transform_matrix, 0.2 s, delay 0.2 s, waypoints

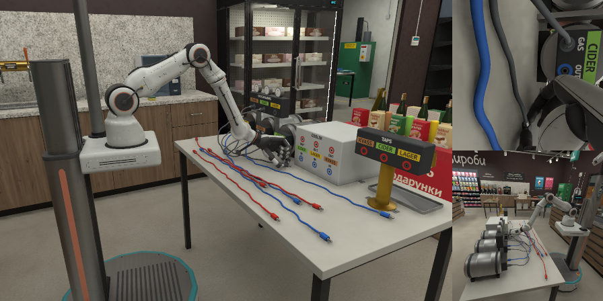R 801 3 806, 43 -64 -63, 84 55 1, 4, tips 24 47 154, 26 84 157, 8 61 105, -14 57 94, -30 56 84. Base. Camera 108 -1267 1362, 27 91 -32, 96 -29 -1
matrix: -0.342 0.837 0.428 0.801 0.535 0.547 -0.643 0.003 -0.773 0.009 -0.635 0.806; gripper: 0.004; thumb: 0.024 0.047 0.154; index: 0.026 0.084 0.157; middle: 0.008 0.061 0.105; ring: -0.014 0.057 0.094; little: -0.030 0.056 0.084
base: 0.000 0.000 0.000

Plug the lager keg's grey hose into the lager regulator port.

matrix: -0.344 0.837 0.424 0.800 0.534 0.546 -0.645 0.003 -0.772 0.005 -0.636 0.804; gripper: 0.000; thumb: 0.026 0.063 0.147; index: 0.028 0.067 0.149; middle: 0.008 0.062 0.102; ring: -0.014 0.058 0.090; little: -0.029 0.056 0.081
